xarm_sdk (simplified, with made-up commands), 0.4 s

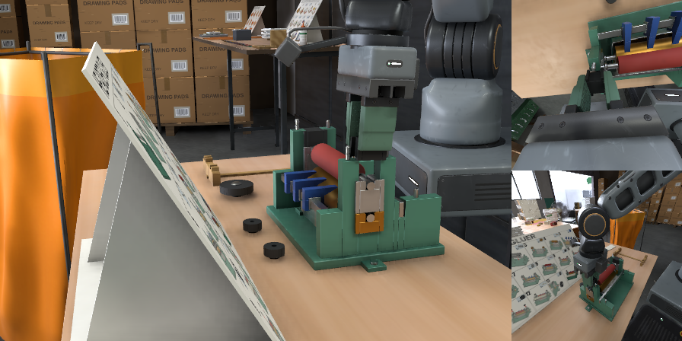R 321 384 152, 7 5 -100, 18 -98 -3, 24. Base. Camera 490 1069 297, -5 -97 -25, -100 6 -3
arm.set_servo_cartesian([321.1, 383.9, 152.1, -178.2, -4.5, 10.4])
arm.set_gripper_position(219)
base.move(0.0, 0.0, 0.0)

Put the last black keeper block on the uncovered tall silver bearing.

arm.set_servo_cartesian([323.5, 384.1, 143.8, -178.2, 0.0, 10.3])
arm.set_gripper_position(119)
base.move(-0.1, 0.0, 0.0)
